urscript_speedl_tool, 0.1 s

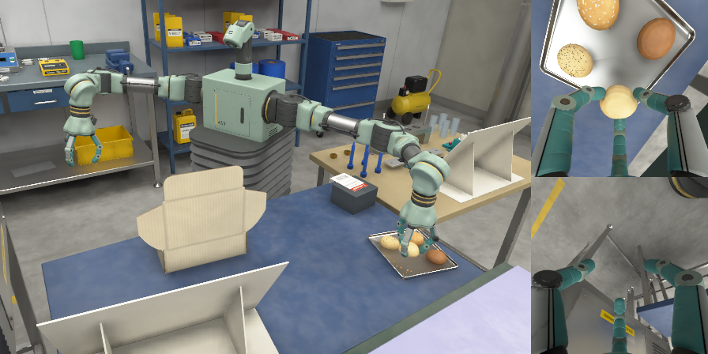R -607 628 1252, -13 98 -17, 80 0 -60, 79, tips 0 -48 146, 41 24 146, -41 24 146. L 437 697 918, 0 100 0, 98 0 -18, 46, tips 0 31 147, 27 -15 147, -27 -16 147. Base. Camera 764, 2 47 88, 100 -4 0

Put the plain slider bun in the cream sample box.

speedl(in_tool([0.000, 0.000, 0.000, 0.00, 0.00, 0.00]), a=5) # right
rq_move(113) # right
set_thumb([0.000, 0.000, 0.000]) # right
set_index([0.000, 0.000, 0.000]) # right
set_middle([0.000, 0.000, 0.000]) # right
speedl(in_tool([0.000, 0.000, 0.000, 0.00, 0.00, 0.00]), a=5) # left
rq_move(175) # left
set_thumb([0.000, 0.000, 0.000]) # left
set_index([0.000, 0.000, 0.000]) # left
set_middle([0.000, 0.000, 0.000]) # left
set_base([0.000, 0.000, 0.00])
